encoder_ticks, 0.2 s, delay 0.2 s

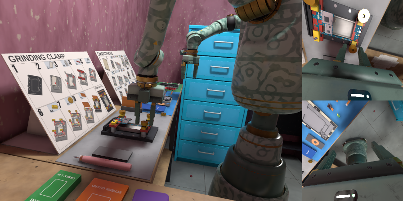R joints 99 14 -115 93 -109 77 -125, 446 -44 149, 0 0 -100, 0 -100 0, 110. L joints -15 108 -41 113 -104 30 -40, 226 520 68, 1 -1 -100, -82 -58 0, 35. Torso joints 389. Base. Camera -208 950 310, 67 -70 -27, -71 -70 7
3169,2212,737,3105,807,2929,628,110,1876,3282,1576,3331,865,2390,1596,35,389,0,0,2048

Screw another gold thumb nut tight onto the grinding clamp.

3170,2212,737,3105,807,2929,628,110,1972,3253,1516,3333,833,2443,2196,35,389,0,0,2048
